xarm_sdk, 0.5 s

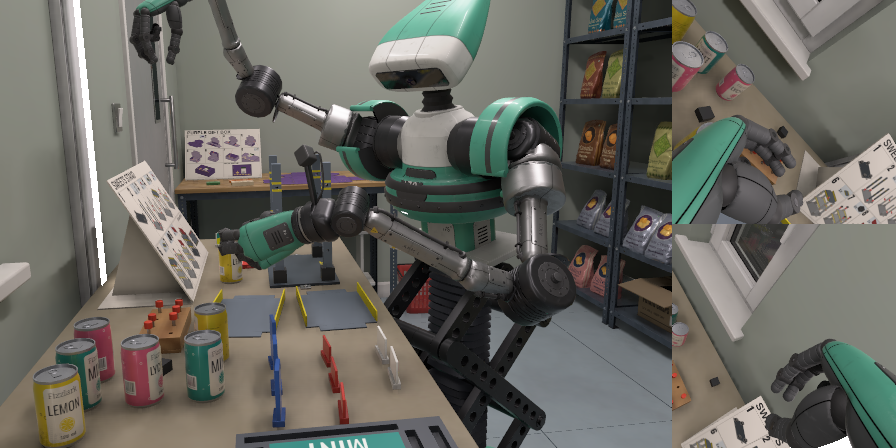R 560 -249 1320, 1 0 -100, 100 1 1, 20, tips 15 29 125, 24 64 125, 6 64 125, -10 40 66, -21 39 59. L 551 11 1018, -11 -98 -16, -94 5 34, 22, tips 15 -28 125, 23 -65 125, 6 -65 126, -10 -40 66, -22 -39 60. Base. Camera 1013 887 1229, -59 -78 -20, -79 61 -2
right.set_servo_cartesian([560.4, -249.0, 1319.9, 179.6, 0.1, 90.4])
right.set_gripper_position(178)
right.move_thumb(14.9, 28.9, 124.8)
right.move_index(24.2, 64.2, 125.4)
right.move_middle(5.9, 63.8, 125.2)
right.move_ring(-10.1, 40.2, 65.7)
right.move_little(-21.1, 39.3, 59.5)
left.set_servo_cartesian([550.6, 11.4, 1017.7, 114.8, -68.2, -29.4])
left.set_gripper_position(193)
left.move_thumb(15.1, -28.4, 124.5)
left.move_index(23.5, -65.4, 125.1)
left.move_middle(6.2, -65.1, 125.6)
left.move_ring(-9.9, -40.4, 65.7)
left.move_little(-21.7, -39.2, 59.6)
base.move(0.0, 0.0, 0.0)

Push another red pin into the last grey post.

right.set_servo_cartesian([560.7, -249.3, 1319.7, 179.6, 0.1, 90.4])
right.set_gripper_position(176)
right.move_thumb(15.0, 28.9, 124.8)
right.move_index(24.2, 64.2, 125.3)
right.move_middle(5.8, 63.1, 125.1)
right.move_ring(-10.2, 40.2, 65.7)
right.move_little(-20.7, 39.3, 59.7)
left.set_servo_cartesian([572.8, -23.1, 986.1, 165.3, -56.9, -89.6])
left.set_gripper_position(194)
left.move_thumb(15.3, -28.3, 124.5)
left.move_index(23.5, -65.5, 125.0)
left.move_middle(6.1, -65.1, 125.6)
left.move_ring(-9.9, -40.3, 65.3)
left.move_little(-21.5, -39.1, 59.6)
base.move(0.0, 0.1, 0.0)
